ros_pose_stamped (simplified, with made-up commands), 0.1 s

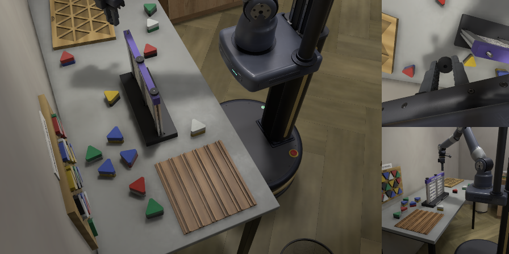R 522 -223 261, 0 0 -100, -49 87 0, 25. Base. Camera 676 913 1167, -21 -53 -82, -93 38 -1
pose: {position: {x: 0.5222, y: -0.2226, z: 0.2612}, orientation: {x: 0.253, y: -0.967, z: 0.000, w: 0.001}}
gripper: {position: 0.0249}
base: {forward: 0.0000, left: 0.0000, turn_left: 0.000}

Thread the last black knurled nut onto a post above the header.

pose: {position: {x: 0.5191, y: -0.1801, z: 0.2926}, orientation: {x: 0.324, y: -0.946, z: -0.003, w: -0.001}}
gripper: {position: 0.0000}
